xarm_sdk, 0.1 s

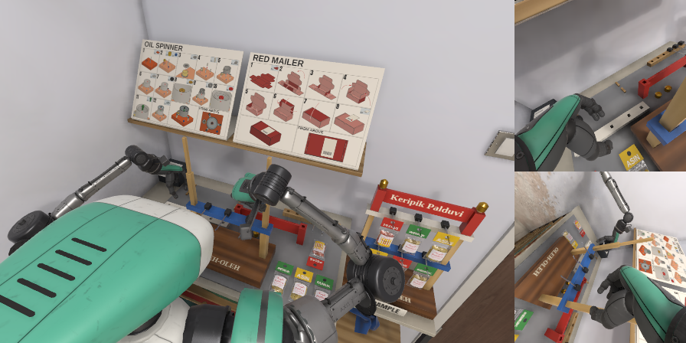R 380 -156 341, 47 -26 -84, 43 90 -4, 15, tips 15 26 124, 15 68 125, 6 43 74, -10 40 66, -21 39 60. L 588 149 178, -17 -25 -95, -93 37 7, 45, tips 15 -17 125, 23 -77 126, 7 -77 126, -10 -40 66, -21 -39 60. Base. Camera -146 -213 841, 80 8 -59, 12 -99 3
right.set_servo_cartesian([380.1, -155.5, 341.2, -177.0, 32.4, 156.2])
right.set_gripper_position(132)
right.move_thumb(15.2, 25.9, 124.1)
right.move_index(15.1, 68.5, 125.4)
right.move_middle(6.4, 43.3, 74.0)
right.move_ring(-9.6, 40.1, 66.4)
right.move_little(-21.4, 39.3, 59.8)
left.set_servo_cartesian([588.3, 149.2, 178.2, 176.0, -16.9, -110.6])
left.set_gripper_position(401)
left.move_thumb(14.8, -16.6, 124.6)
left.move_index(23.3, -76.7, 125.7)
left.move_middle(6.5, -77.2, 125.7)
left.move_ring(-10.0, -40.0, 65.9)
left.move_little(-21.2, -39.3, 59.6)
base.move(0.0, 0.0, 0.0)

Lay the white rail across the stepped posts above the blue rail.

right.set_servo_cartesian([374.7, -203.8, 362.4, -179.9, 29.3, 156.1])
right.set_gripper_position(129)
right.move_thumb(15.4, 26.6, 124.1)
right.move_index(14.7, 68.2, 125.3)
right.move_middle(5.7, 43.4, 74.2)
right.move_ring(-9.6, 40.1, 66.5)
right.move_little(-21.7, 39.4, 59.4)
left.set_servo_cartesian([607.3, 140.3, 128.9, 177.5, -17.2, -108.6])
left.set_gripper_position(399)
left.move_thumb(14.9, -16.4, 124.6)
left.move_index(23.3, -76.8, 125.7)
left.move_ring(-10.1, -39.9, 65.8)
left.move_little(-21.7, -39.4, 59.2)
